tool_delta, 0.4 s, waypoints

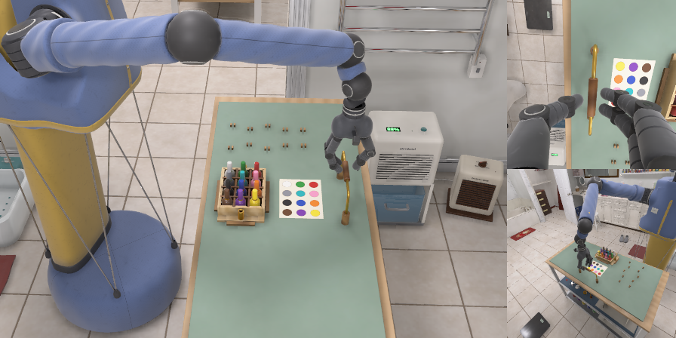R 267 1153 1351, 1 100 0, -100 1 4, 28, tips 0 -26 177, 15 24 178, -15 24 178. Base. Camera 1309, 0 66 75, 100 0 0

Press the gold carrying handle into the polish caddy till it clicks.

R497501520500500500486t500508500i500492500m500492500 B500500500
